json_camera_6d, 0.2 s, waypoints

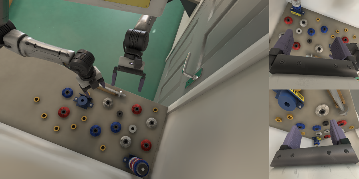R -186 -5 736, 5 55 83, 79 -53 31, 72. L -30 -17 621, -22 95 20, -97 -21 -6, 94. Base. Camera 841, 13 -35 -93
{"right": {"position": [-0.186, -0.005, 0.736], "rotation": [-0.612, -0.640, 0.464, 0.789, -0.531, 0.308], "gripper": 0.072}, "left": {"position": [-0.030, -0.017, 0.621], "rotation": [0.019, 0.210, -0.978, -0.975, -0.214, -0.065], "gripper": 0.094}, "base": [0.000, 0.000, 0.000]}

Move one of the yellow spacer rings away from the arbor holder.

{"right": {"position": [-0.194, -0.006, 0.748], "rotation": [-0.488, -0.734, 0.472, 0.873, -0.402, 0.277], "gripper": 0.040}, "left": {"position": [-0.030, -0.017, 0.621], "rotation": [0.019, 0.210, -0.978, -0.975, -0.214, -0.065], "gripper": 0.094}, "base": [0.000, 0.000, 0.000]}
